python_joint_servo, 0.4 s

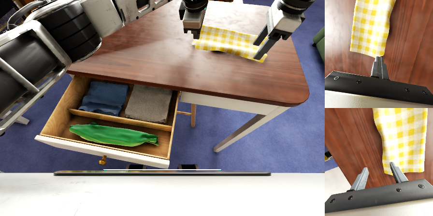R joints 93 54 -98 85 96 -83 -43, 495 -307 858, -1 7 -100, 96 -28 -3, 60. L joints 77 -8 -71 51 -118 77 128, 563 -117 858, 25 -24 -94, -91 27 -31, 0. Torso joints 332. Base. Head 0 62. Camera 105 0 1186, 47 0 -88, 0 -100 0
right.servo_j([1.618, 0.940, -1.704, 1.479, 1.678, -1.455, -0.753])
right.gripper.move(0.060)
left.servo_j([1.339, -0.148, -1.241, 0.892, -2.053, 1.352, 2.240])
left.gripper.move(0.000)
torso.move(0.332)
base.move(0.000, 0.000, 0.000)
head.move(0.000, 1.081)

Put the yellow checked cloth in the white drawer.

right.servo_j([1.594, 0.924, -1.698, 1.377, 1.674, -1.441, -0.833])
left.servo_j([1.360, -0.298, -1.235, 0.618, -2.051, 1.245, 2.129])
head.move(0.000, 1.080)
